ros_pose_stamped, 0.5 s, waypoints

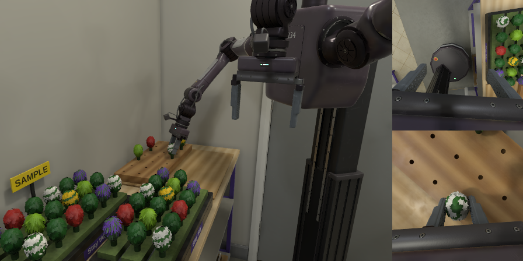R 387 -478 84, 37 9 -92, 25 -97 0, 38. L 332 258 417, 0 0 -100, 72 -70 0, 110. Base. Camera 616 760 546, -26 -93 -28, -96 26 2
right_pose: {position: {x: 0.3866, y: -0.4783, z: 0.0842}, orientation: {x: -0.973, y: -0.122, z: -0.194, w: 0.024}}
right_gripper: {position: 0.0384}
left_pose: {position: {x: 0.3321, y: 0.2578, z: 0.4169}, orientation: {x: -0.921, y: -0.390, z: 0.000, w: 0.001}}
left_gripper: {position: 0.1100}
base: {forward: 0.0000, left: 0.0000, turn_left: 0.000}

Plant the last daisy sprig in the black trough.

right_pose: {position: {x: 0.3880, y: -0.4635, z: 0.1554}, orientation: {x: -0.973, y: -0.119, z: -0.195, w: 0.024}}
right_gripper: {position: 0.0334}
left_pose: {position: {x: 0.3318, y: 0.2582, z: 0.4169}, orientation: {x: -0.921, y: -0.390, z: 0.001, w: 0.002}}
base: {forward: -0.0001, left: -0.0001, turn_left: 0.000}
